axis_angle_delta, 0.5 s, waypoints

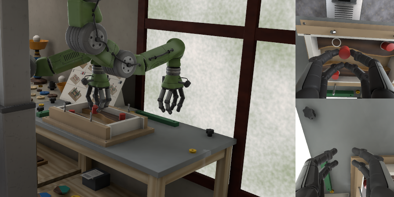R 540 -201 894, 0 0 -100, -100 0 0, 36, tips 18 -26 146, 18 26 147, -18 26 146, -18 -26 146. L 327 21 889, 0 1 -100, -4 100 1, 22, tips 18 18 147, 18 -20 147, -18 -8 143, -18 6 142. Base. Camera -701 -1202 1333, 71 66 -24, 68 -73 4

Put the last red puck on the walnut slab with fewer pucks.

right position: 0.0 0.0 0.0; gripper: 3.6; thumb: 0.0 0.0 0.0; index: 0.0 0.0 0.0; middle: 0.0 0.0 0.0; ring: 0.0 0.0 0.0
left position: -0.9 -3.3 -3.7; rotation: -0.29 0.17 -0.94 2.1; gripper: 0.7; thumb: 0.0 -1.0 -0.4; index: 0.0 1.5 -0.5; middle: 0.0 0.2 -0.1; ring: 0.0 -0.1 -0.1
base: 0.0 0.0 0.0
